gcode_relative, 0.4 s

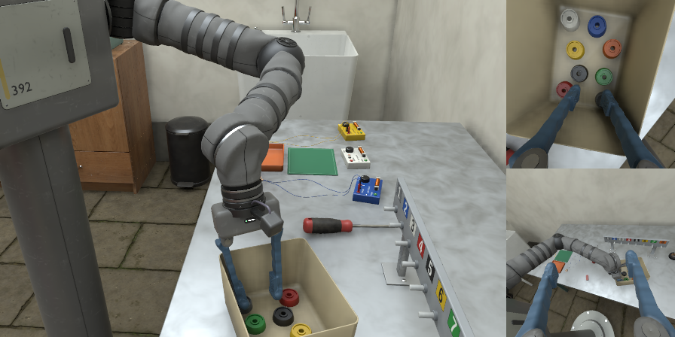R 348 -62 540, 48 72 -50, 80 -59 -9, 124. L 537 20 34, 21 -7 -98, -63 -77 -8, 39. Camera 850 -454 558, -50 74 -46, 83 56 -1

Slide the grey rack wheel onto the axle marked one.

T2 G91 G1 X10.9 Y12.7 Z0.8 A1.9 B-1.5 C-0.3 S39.5
